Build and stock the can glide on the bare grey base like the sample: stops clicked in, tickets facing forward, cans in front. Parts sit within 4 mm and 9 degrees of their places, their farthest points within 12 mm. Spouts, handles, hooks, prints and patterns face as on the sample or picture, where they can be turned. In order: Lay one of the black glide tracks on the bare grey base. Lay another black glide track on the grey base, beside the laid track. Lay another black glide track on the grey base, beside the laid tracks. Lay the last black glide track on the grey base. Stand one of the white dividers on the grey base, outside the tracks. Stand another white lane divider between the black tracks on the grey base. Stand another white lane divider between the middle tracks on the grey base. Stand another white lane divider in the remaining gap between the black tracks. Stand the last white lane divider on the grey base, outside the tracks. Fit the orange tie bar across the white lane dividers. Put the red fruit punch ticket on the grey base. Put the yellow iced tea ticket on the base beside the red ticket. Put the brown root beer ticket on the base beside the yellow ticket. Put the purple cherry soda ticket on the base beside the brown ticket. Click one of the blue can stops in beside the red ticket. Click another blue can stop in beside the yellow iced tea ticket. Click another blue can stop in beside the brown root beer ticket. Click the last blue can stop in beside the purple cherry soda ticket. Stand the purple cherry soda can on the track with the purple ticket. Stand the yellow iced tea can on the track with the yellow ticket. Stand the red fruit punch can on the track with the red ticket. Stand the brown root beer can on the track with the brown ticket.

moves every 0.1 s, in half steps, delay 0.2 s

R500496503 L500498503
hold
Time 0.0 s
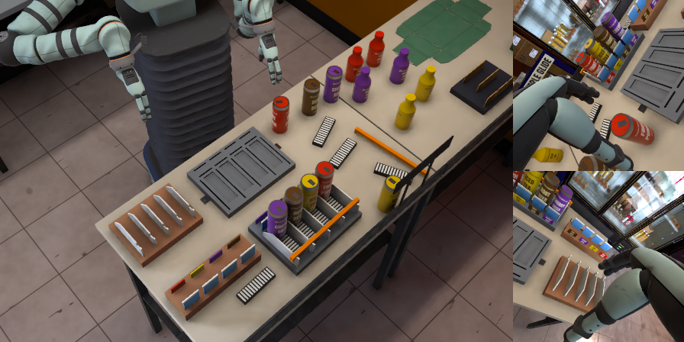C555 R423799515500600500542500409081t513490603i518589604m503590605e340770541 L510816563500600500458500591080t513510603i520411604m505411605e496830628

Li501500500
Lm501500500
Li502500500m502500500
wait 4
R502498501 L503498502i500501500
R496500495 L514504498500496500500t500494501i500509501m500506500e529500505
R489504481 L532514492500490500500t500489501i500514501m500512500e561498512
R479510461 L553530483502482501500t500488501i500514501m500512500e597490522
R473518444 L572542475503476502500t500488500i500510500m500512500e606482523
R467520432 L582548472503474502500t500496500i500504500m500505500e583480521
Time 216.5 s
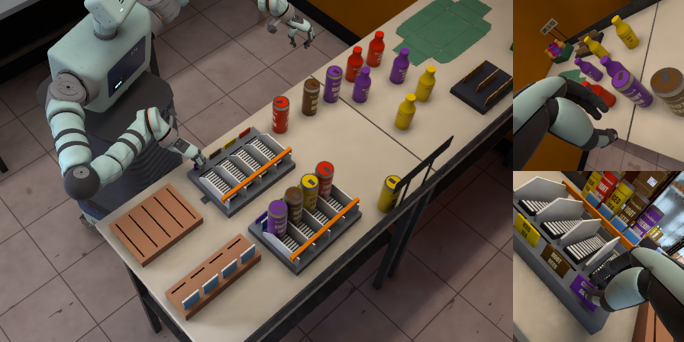C555 R456864513524597507579484441000t514535604i518550605m503546604e387812462 L537824597500600500400500496023t513478604i520443605m505443605e486783667

R497502500
R496500502501502498500
hold
R497500500500500500500
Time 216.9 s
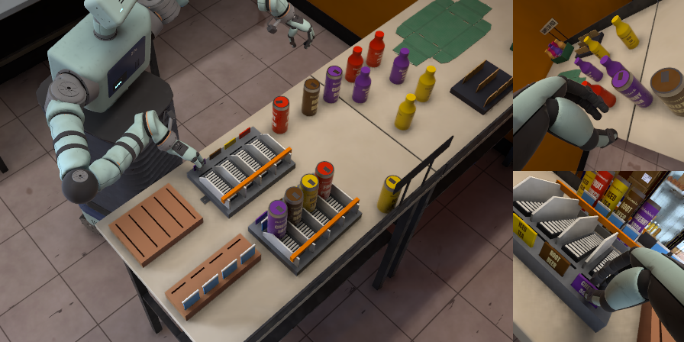C555 R456865513528596509577483438000t514536604i518550605m503546604e386815461 L536824597500600500400500496023t513478604i520443605m505443605e486783667

Rt500502499m500498499
Rt500501500i500499500m500499500
Rt500499500i500501500m500501500
Rt500499500i500502500m500502500
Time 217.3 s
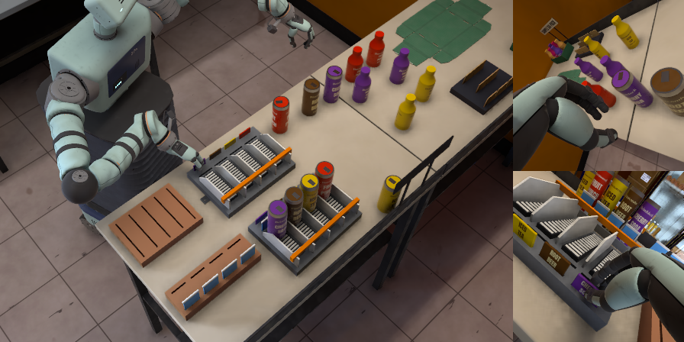C555 R455866513528595509576483438000t515535603i518550605m503547604e385815461 L537824597500600500400500496023t513478604i520443605m505443605e486783667

Rt500498500i500502500m500502500
R500498500t500497500i500503500m500503500
Rt500497500
Rt499494501i501501500m501502501
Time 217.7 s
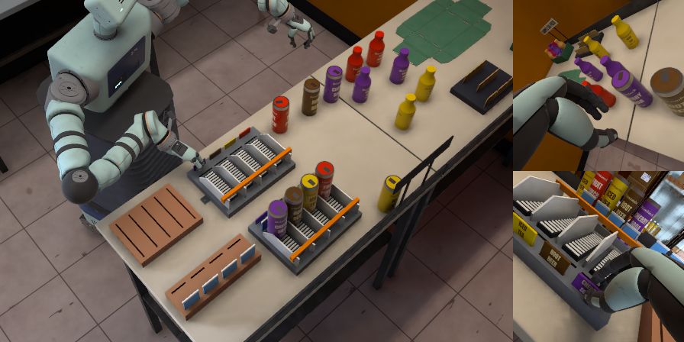C555 R455866513528596509576484438003t515534604i518551605m503548604e385815461 L537824597500600500400500496023t513478604i520443605m505443605e487783667

Rt499494501m501502501
Rt499495501m502502501
Rt499497500i501500500
hold
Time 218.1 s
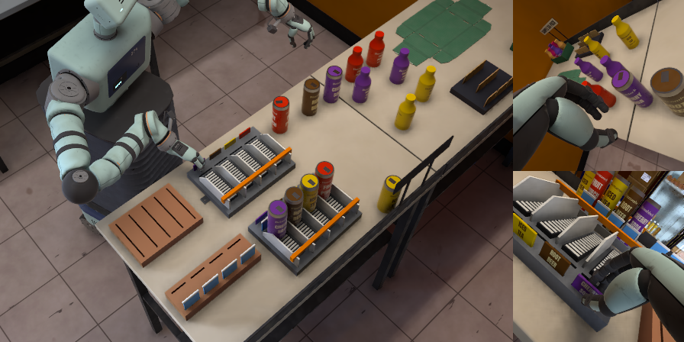C555 R455866513528596509576483438011t514529604i519553605m504551605e386815461 L537824597500600500400500496023t513478604i520443605m505443605e486783667

hold
R497482500t499497500i500502500m500503500
R498462499
R505442486499502504500
R513428470498504506500t500499500
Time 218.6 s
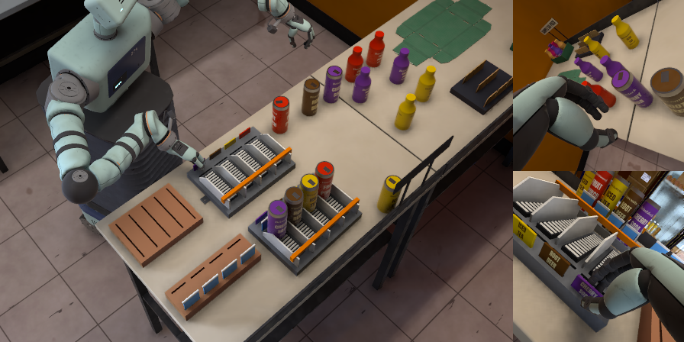C555 R455864513528595509576483438015t513526604i520554605m505553605e385814461 L537824597500600500400500496023t513478604i520443605m505443605e486783667

R525436444498506506500
R537454422498506509500
R541470410497506510500e483482499
R543480407497506508500e488488499
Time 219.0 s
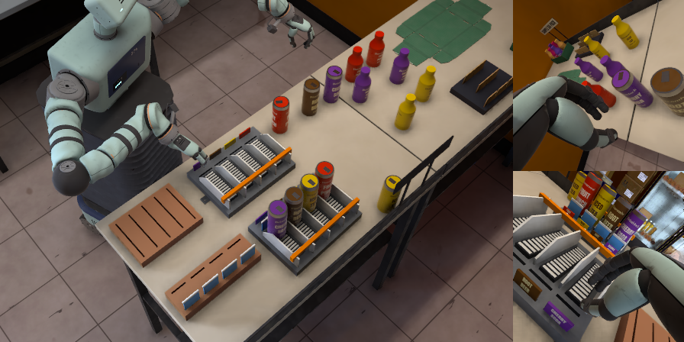C555 R458853508525596508576485436019t513524604i520555605m505555605e381804461 L537824597500600500400500496023t513478604i520443605m505443605e486783667

R545486406497506508500
R542488406497506508500
R543490407497506508500
R545490406495506509500
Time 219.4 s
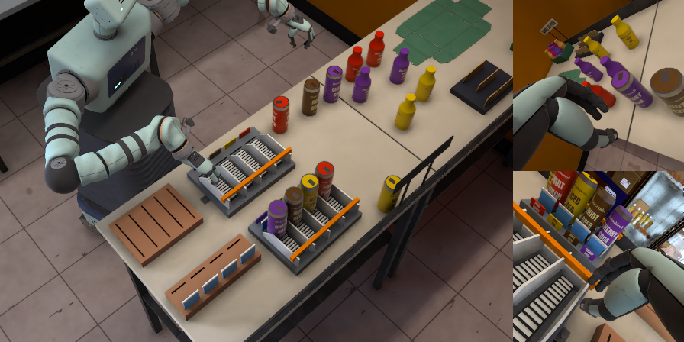C555 R469847485517598505573491433019t513524604i520555605m505555605e379801461 L537824597500600500400500496023t513478604i520443605m505443605e486783667

R545490406495508509500
R543490407497508508500
R543490407497506508500
R543492407497506508500
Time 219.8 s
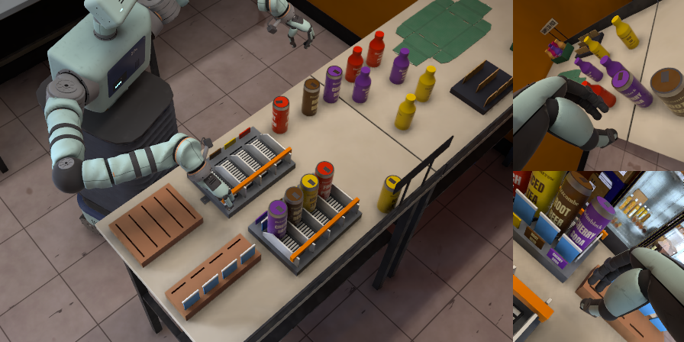C555 R479845464510599503571495429019t513524604i520555605m505555605e384802462 L536824597500600500400500496023t513478604i520443605m505443605e486783667

R543500412497506508500
R541508418495506506500
R529524439495506506500
R516538462495504506500
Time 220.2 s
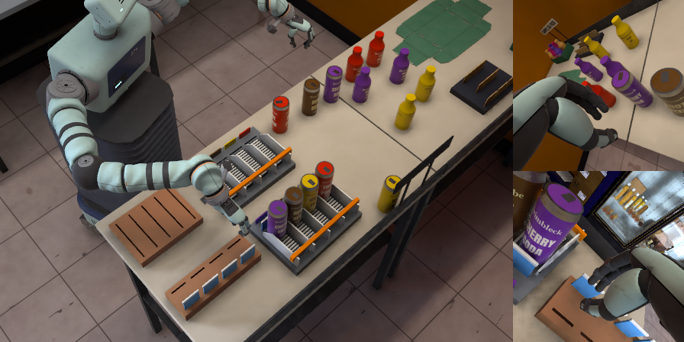C555 R489844443504600502568499426019t513524604i520555605m505555605e396805466 L536824597500600500400500496023t513478604i520443605m505443605e486783667

R506542482
R500542497
R496536502
R496530502
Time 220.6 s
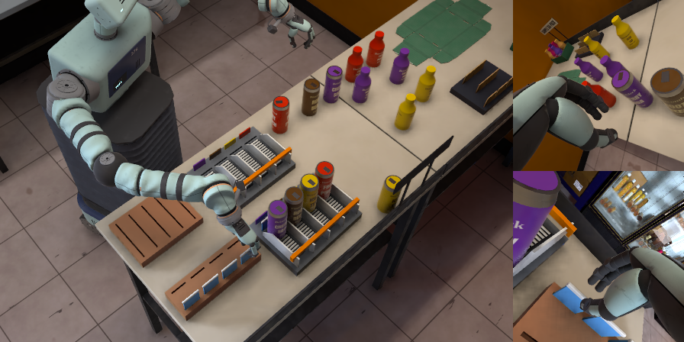C555 R494851433500600501566501425019t513524604i520555605m505555605e406810471 L537824597500600500400500496023t513478604i520443605m505443605e486783667

R496516502
hold
hold
hold
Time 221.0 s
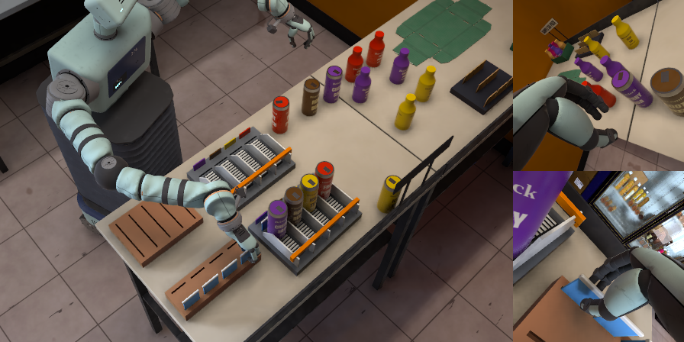C555 R493858433500600500566500425019t513524604i520555605m505555605e405813470 L536824597500600500400500496023t513478604i520443605m505443605e486783667

R499496502
Rt501506500i498497500m498496500
Rt500506500m498495500
Rt500507500i499496500m499495500
Rt501508499i500496500m500495499
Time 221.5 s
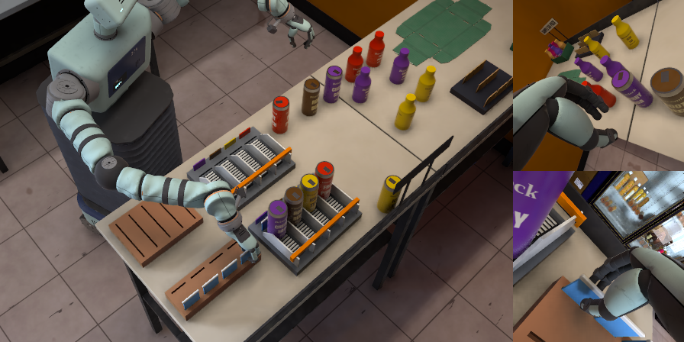C555 R494858433500600500566500425018t513524604i519555605m505555605e405813470 L536824597500600500400500496023t513478604i520443605m505443605e486783667

Rt501509498i500495499m500494498
Ri499494499m500494498
Rt501506499i499494499m500494498
Rt501509498i499494499m500494498
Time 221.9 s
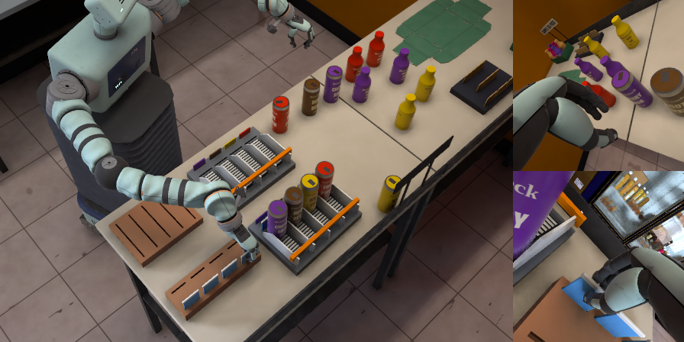C555 R494858433500600500566500425003t513534604i518550605m503548604e405813470 L536824597500600500400500496023t513478604i520443605m505443605e486783667

Ri500492497m501494497
Rt501513495m501493496
Rt501514495i500492497
Rt500515494m500493496
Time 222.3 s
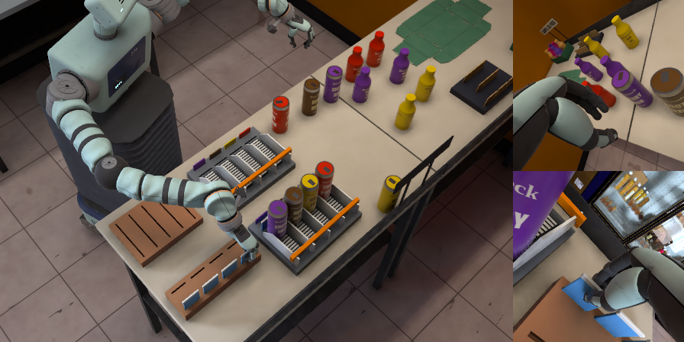C555 R494858433500600500566500425000t514534604i518546605m503546604e405813470 L536824597500600500400500496023t513478604i520443605m505443605e486783667

hold
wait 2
R496498502
R495498504
hold
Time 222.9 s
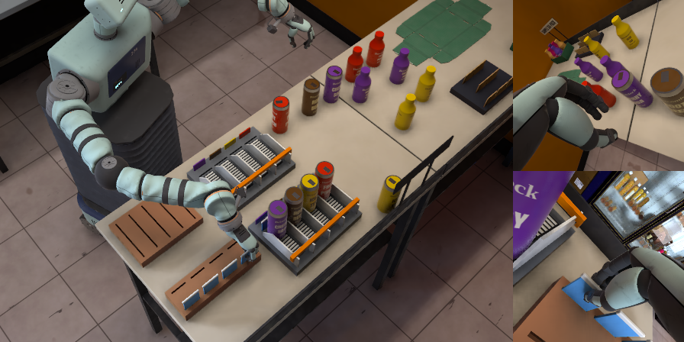C555 R494858433500600500566500425000t513534604i519546605m503546604e405813470 L537824597500600500400500496023t513478604i520443605m505443605e486783667

hold
hold
R499480502
R498460503
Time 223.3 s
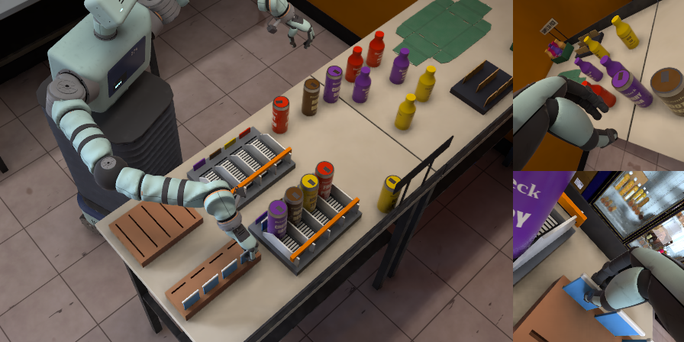C555 R493858434500600500566500425000t513534604i519546605m503546604e405813470 L536824597500600500400500496023t513478604i520443605m505443605e486783667

R495440506
R498428516e507462508
R498440549
R498458582
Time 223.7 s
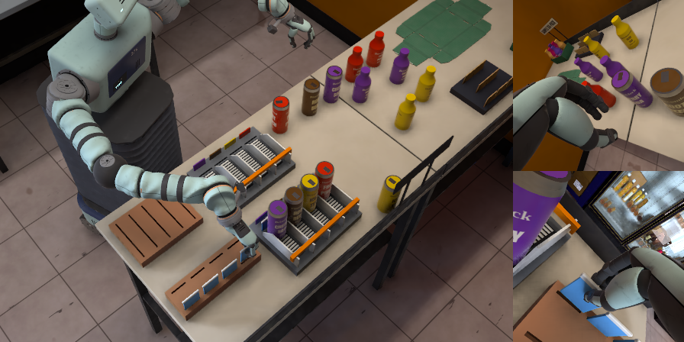C555 R494853434500600500566500425000t513534604i519546605m503546604e405810470 L537824597500600500400500496023t513478604i520443605m505443605e486783667

R500478598
R503488608
R502494610
R502494610
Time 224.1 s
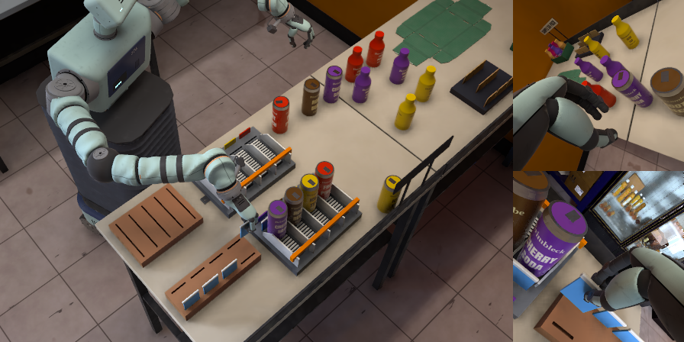C555 R494842446500600499566499425000t513534604i519546605m503546604e403803470 L536824597500600500400500496023t513478604i520443605m505443605e486783667

R500494611
R500494611
R500494608502500501500e535480530
R502492610e540478536
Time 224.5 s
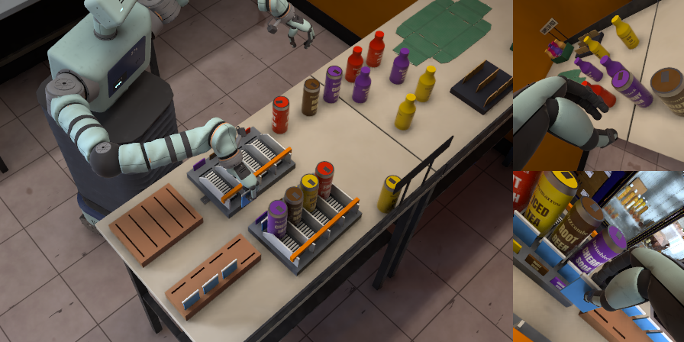C555 R495841474500600499566499425000t513534604i519546605m503546604e406800472 L537824597500600500400500496023t513478604i520443605m505443605e486783667

R502494610e541482539
R500494608e540480543
R500492608
R500492608
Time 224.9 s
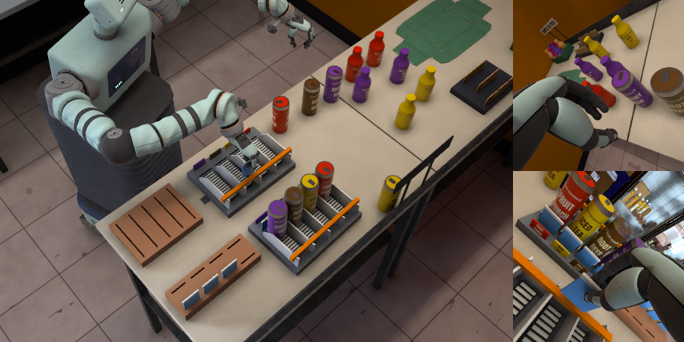C555 R495840498500600500566500425000t513534604i519546605m503546604e413795479 L537824597500600500400500496023t513478604i520443605m505443605e486783667

R501494607
R501498604
R499512593
R498530574
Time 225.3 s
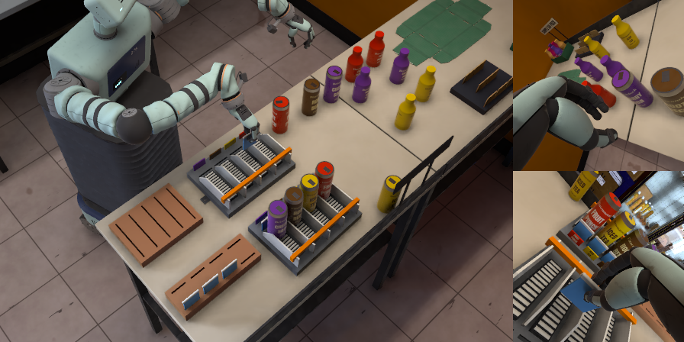C555 R496839522500600500566500424000t513534604i519546605m503546604e423789492 L537824597500600500400500496023t513478604i520443605m505443605e486783667

R497550543
R497562513
R497552500
R497536498
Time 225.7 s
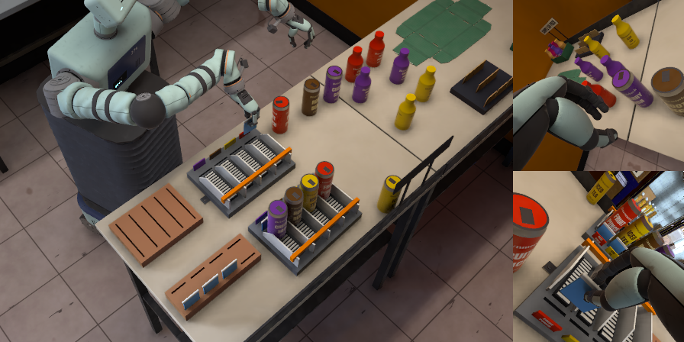C555 R496844538500600500566500424000t513534604i519546605m503546604e430791502 L537824597500600500400500496023t513478604i520443605m505443605e486783667

R496516499
hold
R497496500
hold
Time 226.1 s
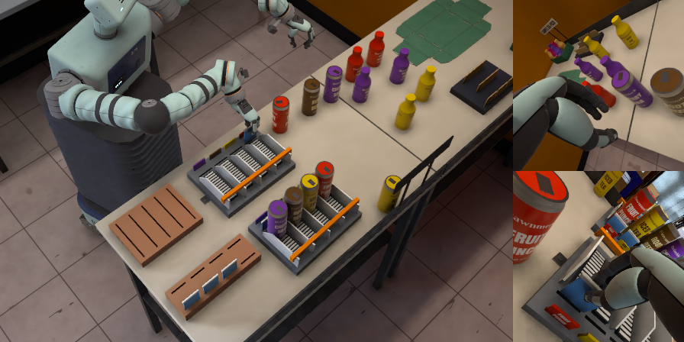C555 R496855539500600500566500425000t513534604i519546605m503546604e431796502 L537824597500600500400500496023t513478604i520443605m505443605e486783667

hold
hold
R497496498
R498496496
hold
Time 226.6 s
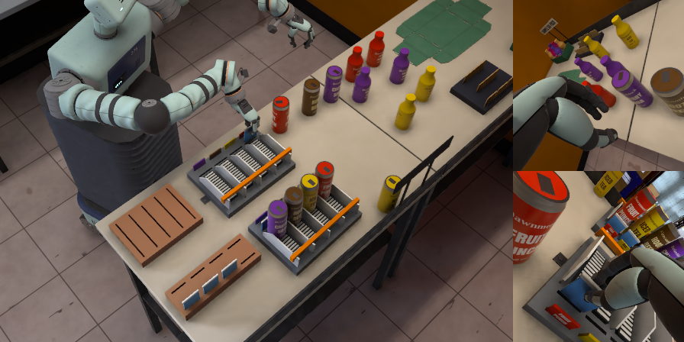C555 R496855539500600500566500425000t513534604i519546605m503546604e431796502 L537824597500600500400500496023t513478604i520443605m505443605e486783667

hold
R496496499
hold
R496498499502498497500
R496502499502494494500
R494506501502492494500
